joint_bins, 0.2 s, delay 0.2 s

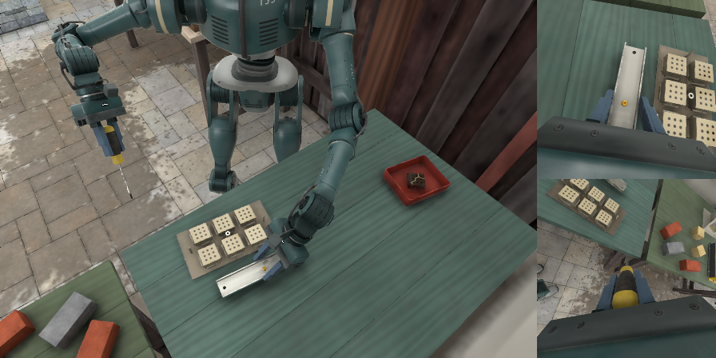R joints 18 68 -9 127 70 -74 145, 449 -293 209, 55 26 -79, 82 -33 46, 27. L joints 52 13 -36 53 -119 66 -45, 656 94 48, 33 -53 -78, -86 -52 -1, 45. Torso joints 424. Base. Camera 964 131 837, -59 -5 -81, -8 100 0

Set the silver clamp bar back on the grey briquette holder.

128 128 128 128 128 128 128 0 119 129 122 155 119 131 151 80 128 128 128 128
